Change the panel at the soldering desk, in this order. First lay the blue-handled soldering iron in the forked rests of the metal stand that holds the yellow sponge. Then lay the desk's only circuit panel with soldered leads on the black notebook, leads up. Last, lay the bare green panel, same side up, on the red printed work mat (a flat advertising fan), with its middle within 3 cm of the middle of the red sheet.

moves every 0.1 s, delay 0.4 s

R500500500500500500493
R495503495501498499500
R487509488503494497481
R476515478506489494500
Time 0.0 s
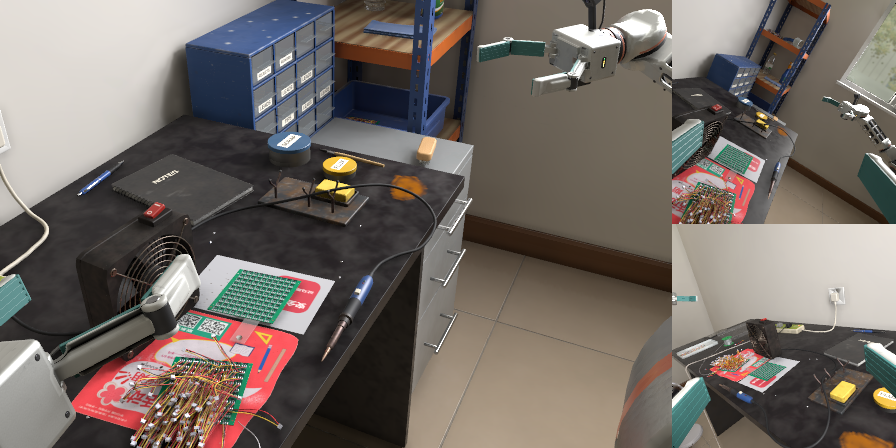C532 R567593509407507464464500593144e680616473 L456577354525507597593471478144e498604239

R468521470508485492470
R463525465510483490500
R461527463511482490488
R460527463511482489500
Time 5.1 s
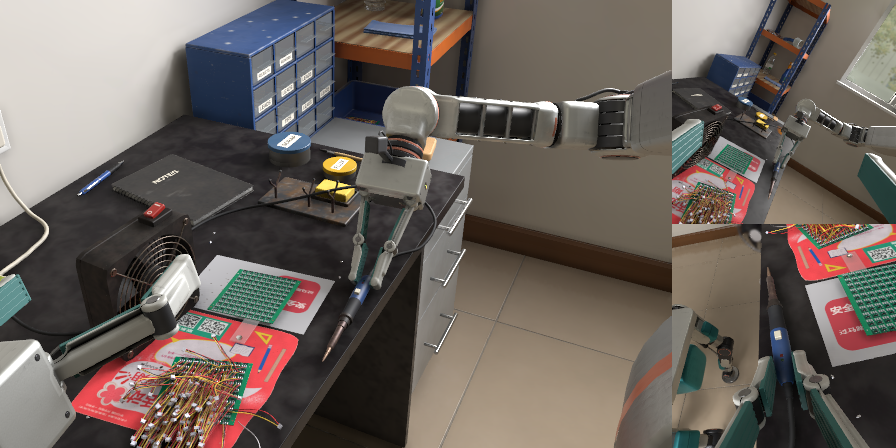C532 R513648451472564429407500536019e615614502 L456577354525507597593471478144e498604239

R496479517500520499500e521497502
R496491519500523499500
R496494520500523499500
R497495520500523499500
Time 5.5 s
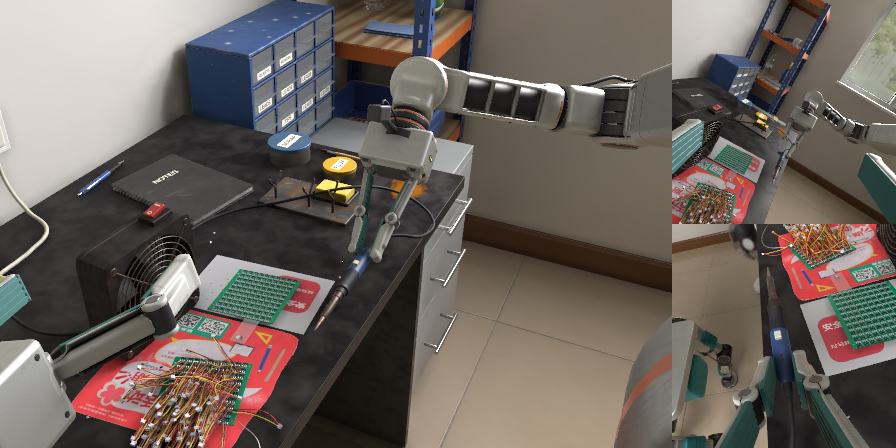C532 R512635453467565431410500543019e616610504 L456577354525507597593471478144e498604239

R496495520500523499500
R497495521501524499500
R497494521501524499500
R497494520501523499500
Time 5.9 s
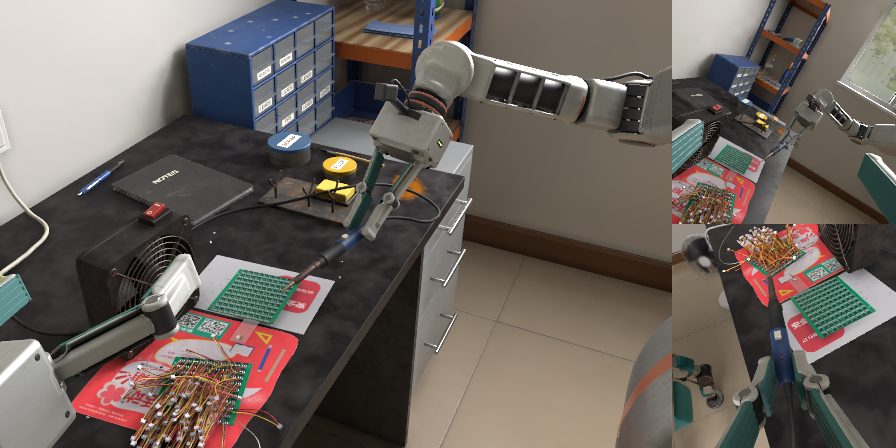C532 R511631459451565443425501566019e623609505 L456577354525507597593471478144e498604239

R497495520500523499500
R496495520500523499500e507502498
R497495521500523499500e504503498
R497495521501523499500
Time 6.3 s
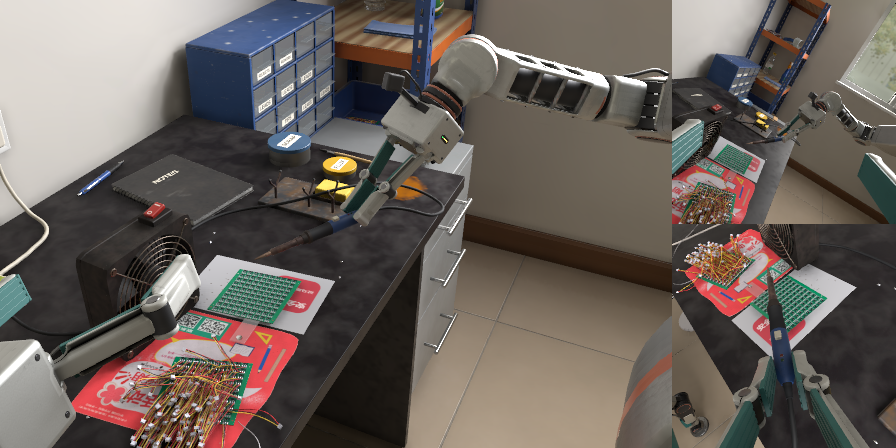C532 R510629467438567459446501584019e631608505 L456577354525507597593471478144e498604239

R497495521501524499500
R497495520501524499500
R497495520500524499500
R498494520500523499500
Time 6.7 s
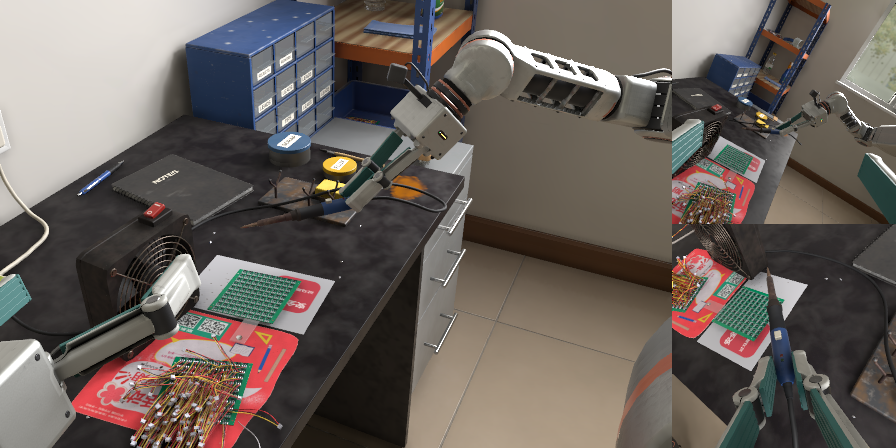C532 R509628473430567475468502595019e633608505 L456577354525507597593471478144e498604239

R498495521500523499500
R498495518501520499500
R498496514501517499500e485483509
R498496512501515499500e488458520
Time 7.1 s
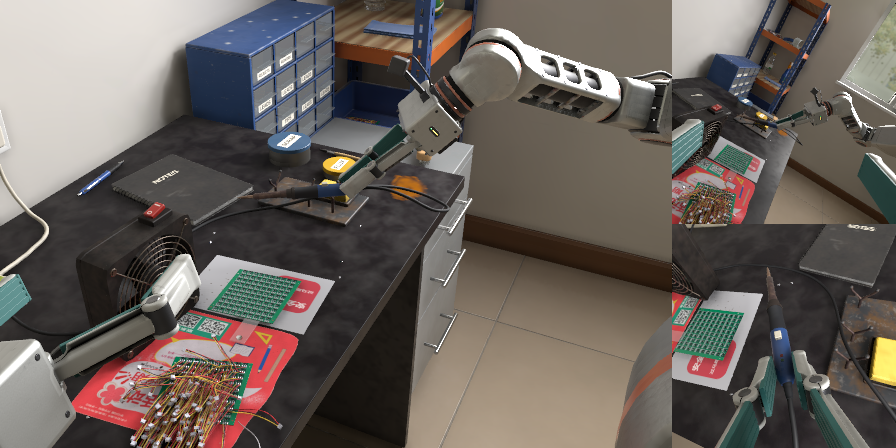C532 R508626481427569499500502600019e632609505 L456577354525507597593471478144e498604239

R498498511501513499500e491443524
R499500511500510499500e494443521
R500503511499509499500e494450515
R500505511499508499500e493453512
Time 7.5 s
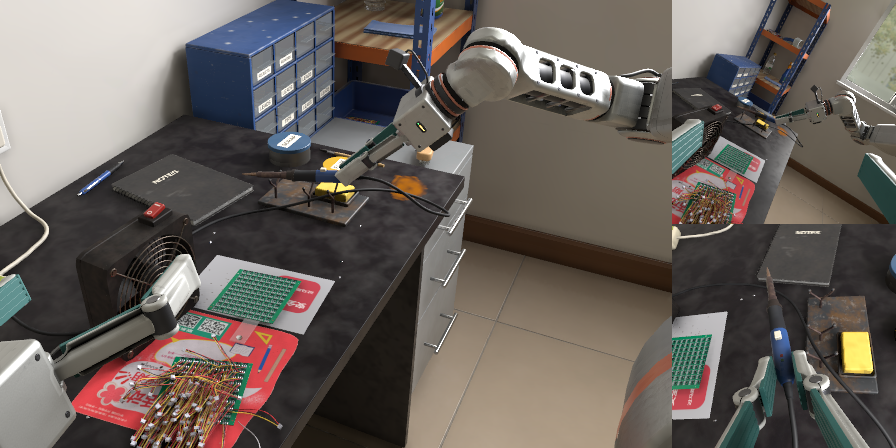C532 R507624487430569516523501597019e627608505 L456577354525507597593471478144e498604239

R500505512500508499500e491455509
R500511513500507499500e493458507
R500518515500505500500e495462505
R501518513e497473502
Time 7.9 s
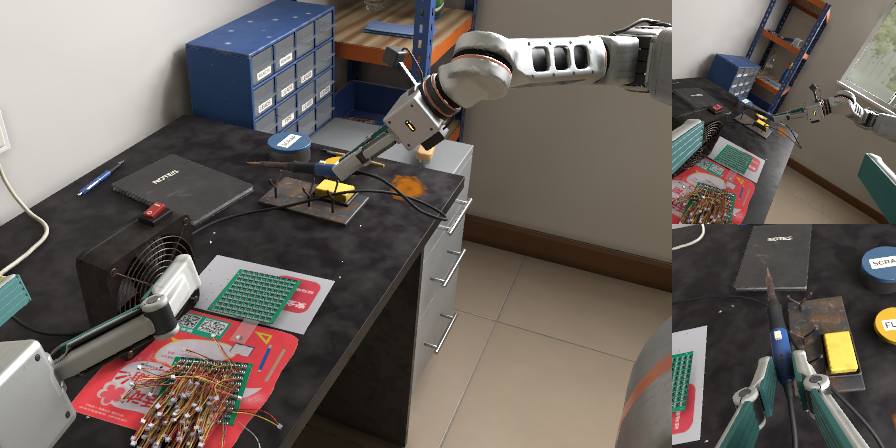C532 R506625491433570526536500593019e624590513 L456577354525507597593471478144e498604239

hold
hold
hold
hold
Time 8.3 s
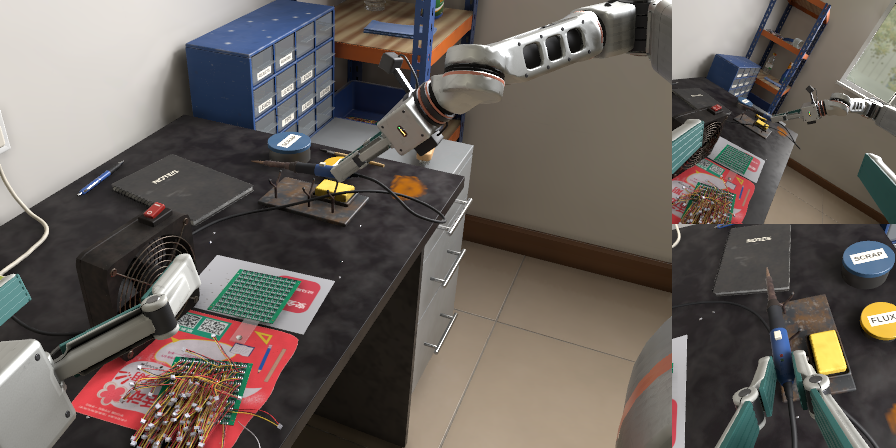C532 R506628494436570531543500590019e621575516 L456577354525507597593471478144e498604239

hold
hold
R500501500499500500500
R501503500498500500500
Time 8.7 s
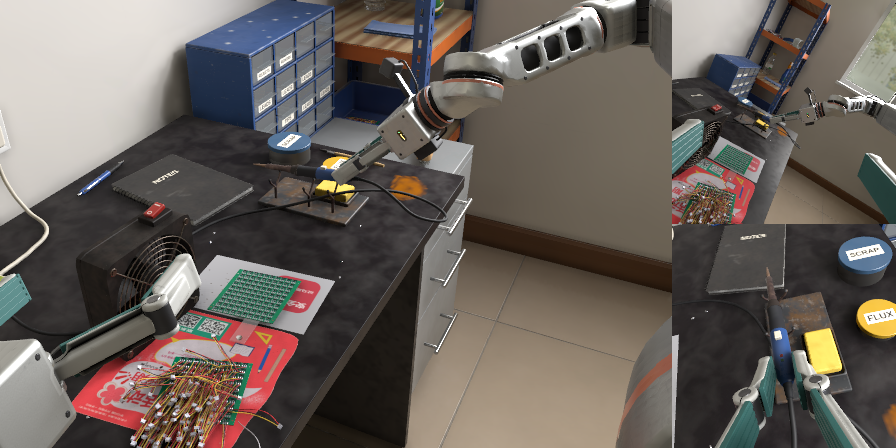C532 R506630496436570531544500590019e621571516 L456577354525507597593471478144e498604239

R501505501497501501500
R502506501497501502500
R502507501496501502500
R502507501496500502500
R502507501496500502500
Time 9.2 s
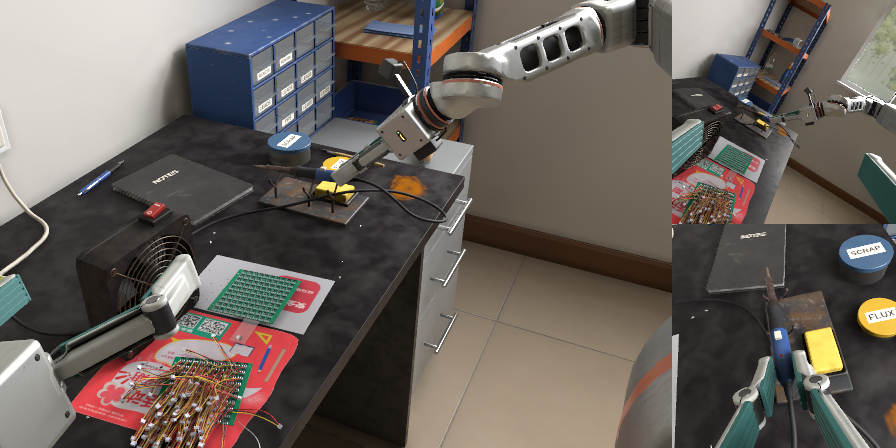C532 R506631496436570531544501590019e621572516 L456577354525507597593471478144e498604239

R501506500496500502500
R500506499497500502500
R500507499
R500507500
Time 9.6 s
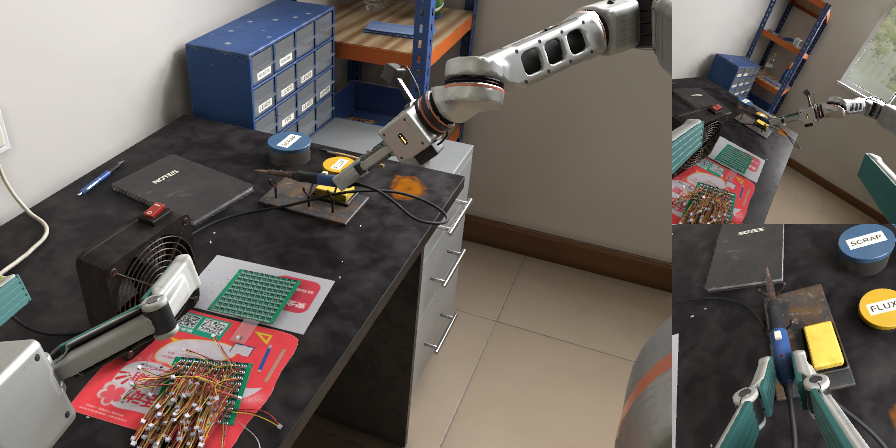C532 R507633497435571528545506589019e623573516 L456577354525507597593471478144e498604239

R500507500
R500507500
R500500500
hold
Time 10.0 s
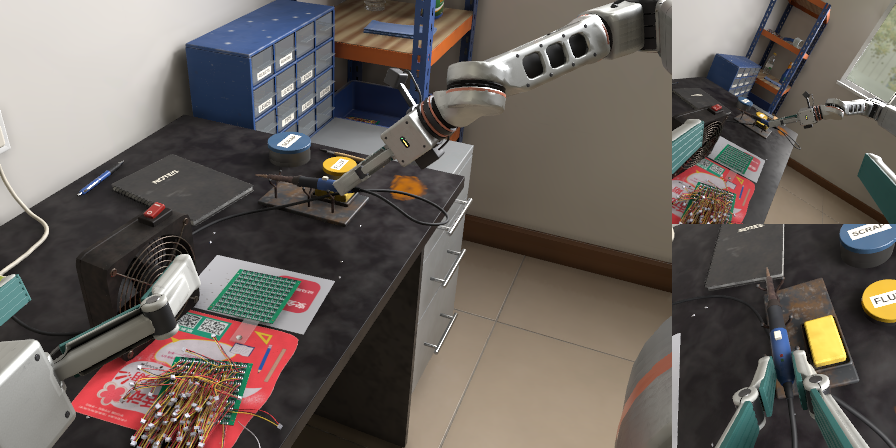C532 R507636497433570525544510589019e625574516 L456577354525507597593471478144e498604239

hold
hold
hold
hold
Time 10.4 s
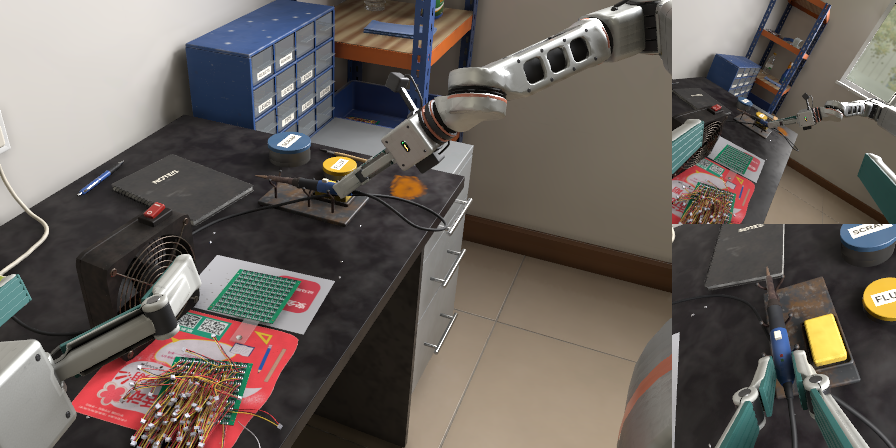C532 R507637497433569526544510589019e625574516 L456577354525507597593471478144e498604239

R500500500500500500527
hold
hold
hold
hold
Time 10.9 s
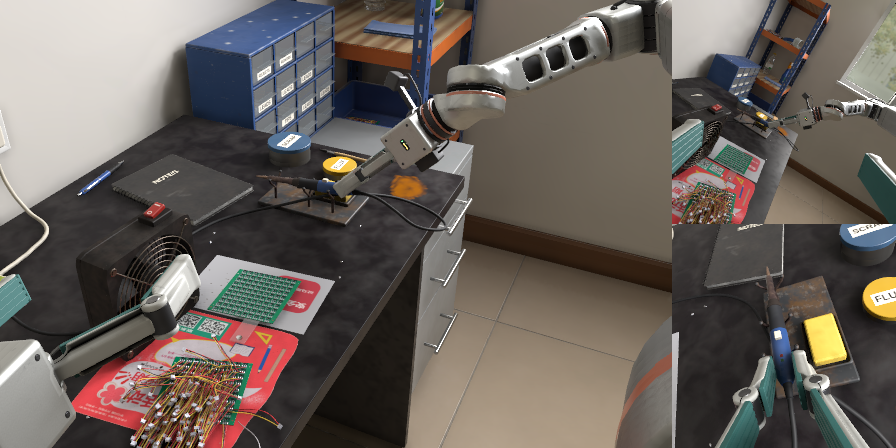C532 R507636497433570525544510589019e625574516 L456577354525507597593471478144e498604239

hold
hold
hold
R505488498
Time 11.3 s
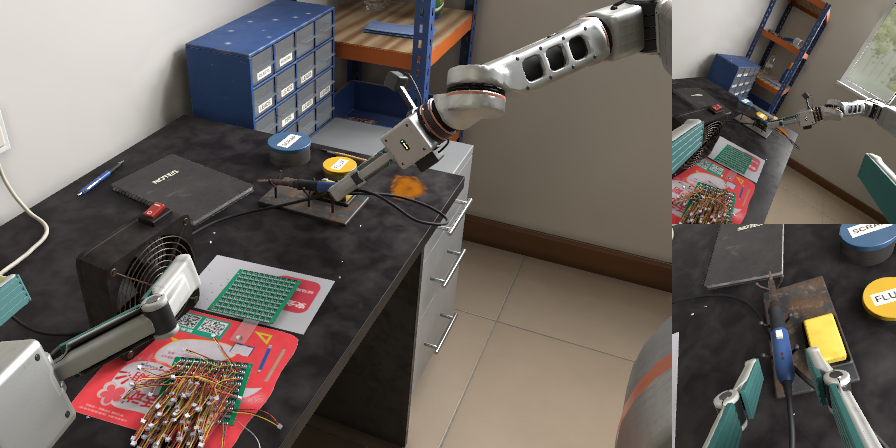C532 R507636497433570525544510589046e625574516 L456577354525507597593471478144e498604239

R509475495500499500503
R511461487500496500500
R508459478500492500506
R498471469500486501500
R487487463500480501504
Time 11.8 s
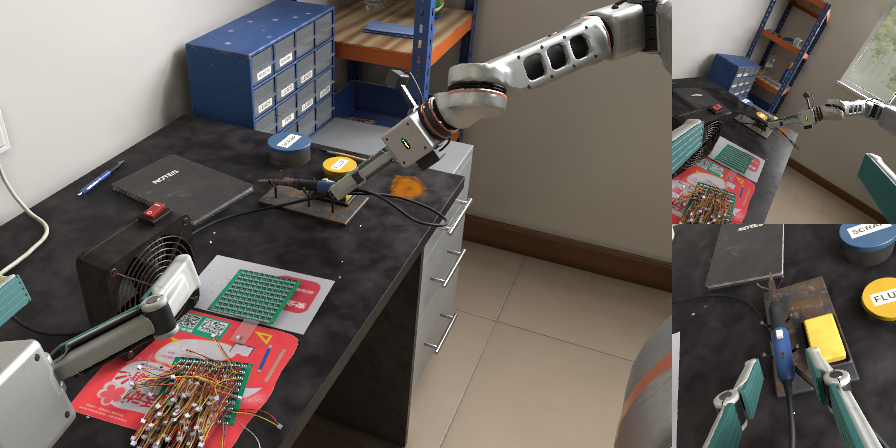C532 R507634496433570525544510589046e626574516 L456577354525507597593471478144e498604239

R480499460501477502500
R478502460501476502504e484500501
R479503461501476502500
R479502461500476502504
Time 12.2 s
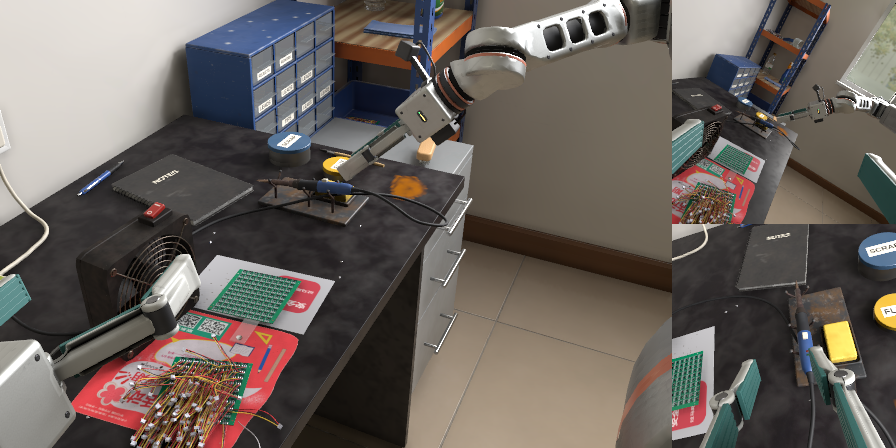C532 R509622488430569518534510593055e630570516 L456577354525507597593471478144e498604239

R480503462500476502500
R480503462500476502504
R481503463501476502500
R481502463501476502504e472498498
